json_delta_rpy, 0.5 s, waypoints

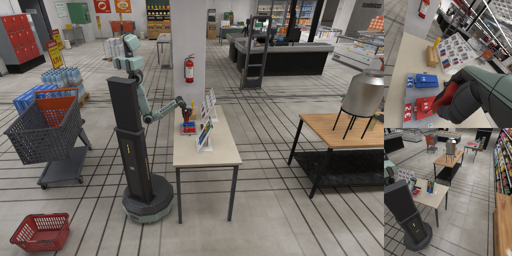R 382 -336 1066, 1 -1 -100, 97 -26 2, 36, tips 24 27 149, 30 82 150, 8 82 150, -14 52 67. Base. Camera -1429 -1127 2133, 79 32 -52, 37 -93 0

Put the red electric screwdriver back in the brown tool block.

{"arm": {"position": {"x": 0.0, "y": 2.0, "z": 2.4}, "rotation": {"roll": 0.2, "pitch": 0.1, "yaw": 14.7}, "grip": 0.18, "thumb": {"thumb_x": 5.9, "thumb_y": 32.2, "thumb_z": -9.9}, "index": {"index_x": -2.2, "index_y": -15.9, "index_z": -4.4}, "middle": {"middle_x": -0.5, "middle_y": -13.7, "middle_z": -5.9}, "ring": {"ring_x": 0.0, "ring_y": -0.1, "ring_z": 0.0}}, "base": {"forward": 0.1, "left": 0.0, "turn_left": 0.0}}
